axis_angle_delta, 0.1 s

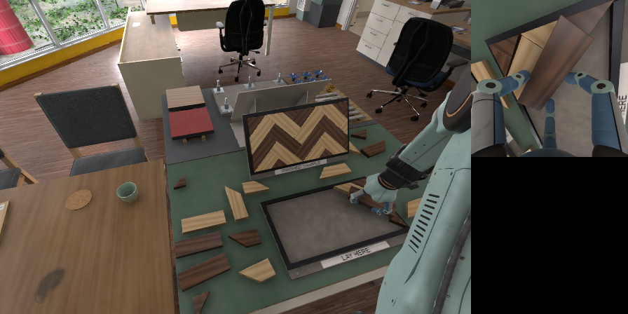R 326 -364 64, 15 -12 -98, -69 70 -20, 60, tips 0 -43 147, 31 18 146, -30 18 146. Base. Camera 49 187 722, 66 -19 -72, -27 -96 0

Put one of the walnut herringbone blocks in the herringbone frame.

position: -0.2 0.4 -0.4; rotation: -0.98 -0.19 0.00 3.4; gripper: 4.5; thumb: 0.0 0.5 -0.1; index: 0.0 -0.3 0.0; middle: 0.1 -0.3 -0.1
base: 0.0 0.0 0.0
